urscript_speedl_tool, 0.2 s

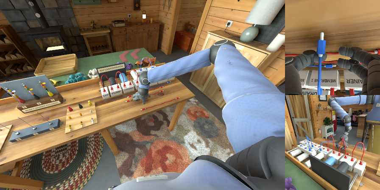R -11 739 687, -7 86 51, -99 1 -17, 24, tips 0 -24 159, 15 22 160, -15 22 160. Base. Head -16 46. Camera 761, 0 71 70, 100 0 0

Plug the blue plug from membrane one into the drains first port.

speedl(in_tool([-0.007, -0.001, -0.032, 0.00, 0.00, 0.00]), a=5)
rq_move(215)
set_thumb([0.000, 0.000, 0.000])
set_index([0.000, 0.000, 0.000])
set_middle([0.000, 0.000, 0.000])
set_base([0.000, 0.000, 0.00])
set_head([0.00, 0.00])
